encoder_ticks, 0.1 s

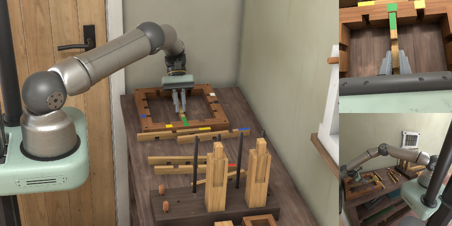R joints -33 79 39 56 121 -94 164, 473 383 29, 1 -62 -79, -100 -1 0, 12. Torso joints 583. Base. Camera 157 -1336 1041, 14 85 -51, 99 -15 1
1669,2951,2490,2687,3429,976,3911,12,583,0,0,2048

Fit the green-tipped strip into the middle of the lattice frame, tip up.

1669,2952,2489,2687,3429,977,3911,0,583,0,0,2048
